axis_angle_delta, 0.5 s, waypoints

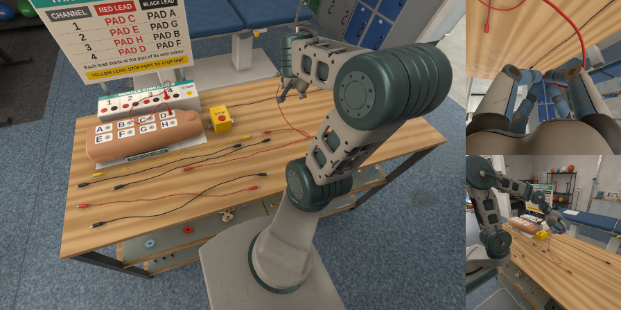R 538 -277 1038, 44 -45 -78, 85 -6 51, 16, tips 0 -16 156, 16 0 157, 0 19 157, -14 0 156. Base. Head -18 56. Camera 8 141 1526, 53 -17 -83, -31 -95 0

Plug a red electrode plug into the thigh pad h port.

position: 5.1 19.3 0.3; rotation: 0.82 -0.46 -0.33 15.4; gripper: 0.1; index: -0.4 0.0 -0.2; middle: 0.0 -0.5 -0.2; ring: -0.1 0.0 0.0
base: 0.0 0.0 0.0
head: 0.1 0.0
